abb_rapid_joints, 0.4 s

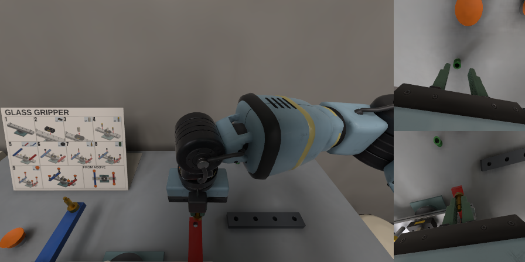R joints 120 15 -91 113 -85 89 -81, 369 -1 168, 0 0 -100, -2 -100 0, 11. L joints 115 121 -103 113 85 -80 -6, 205 620 69, 0 0 -100, 1 -100 0, 41. Torso joints 433. Base. Camera 186 1 537, 79 0 -61, 0 -100 0
T_ROB_R: MoveAbsJ [119.7,15.1,-90.7,113.5,-84.6,88.6,-80.9], vmax, fine, tool0;
T_ROB_R: g_MoveTo 10.7;
T_ROB_L: MoveAbsJ [115.2,120.8,-103.2,113.1,84.6,-79.7,-6.5], vmax, fine, tool0;
T_ROB_L: g_MoveTo 40.7;
Set_torso [433.0];
Set_base [0.0,0.0,0.0];

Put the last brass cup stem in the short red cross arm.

T_ROB_R: MoveAbsJ [118.9,14.2,-91.2,113.0,-85.6,88.0,-80.5], vmax, fine, tool0;
T_ROB_R: g_MoveTo 0.0;
T_ROB_L: MoveAbsJ [115.1,121.0,-104.2,112.2,84.2,-78.6,-7.5], vmax, fine, tool0;
Set_base [-0.1,0.0,0.0];
